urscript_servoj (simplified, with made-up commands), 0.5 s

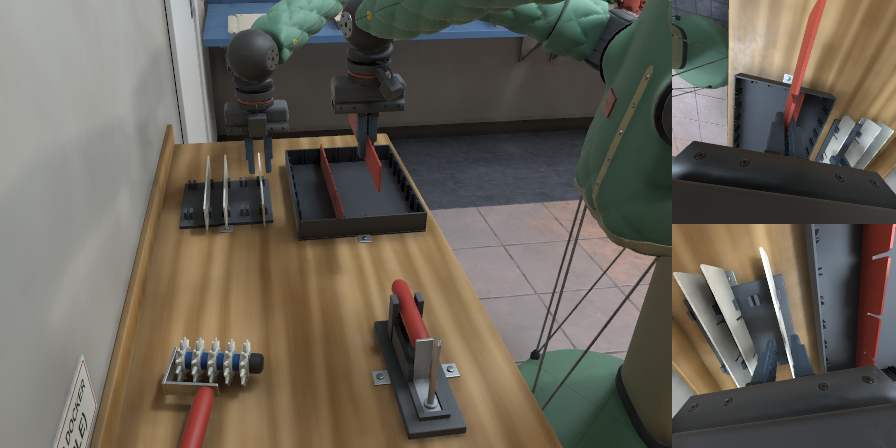R joints 109 13 -110 83 -70 77 -37, 835 99 938, 0 0 -100, -98 -20 0, 20. L joints -38 139 44 121 120 -67 -20, 637 196 1021, 0 -1 -100, 98 19 -1, 2. Torso joints 541. Camera 644 1129 1436, 4 -86 -52, -100 -5 1
right: servoj([1.8939, 0.2298, -1.9149, 1.4486, -1.2259, 1.3517, -0.6411])
right: rq_move(209)
left: servoj([-0.6702, 2.4200, 0.7757, 2.1172, 2.0906, -1.1732, -0.3575])
left: rq_move(250)
set_torso([0.541])

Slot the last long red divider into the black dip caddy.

right: servoj([1.8929, 0.2281, -1.9161, 1.4498, -1.2277, 1.3497, -0.6384])
left: servoj([-0.8795, 2.5402, 0.9170, 2.1499, 1.9514, -1.0821, -0.1106])
left: rq_move(255)
set_torso([0.543])
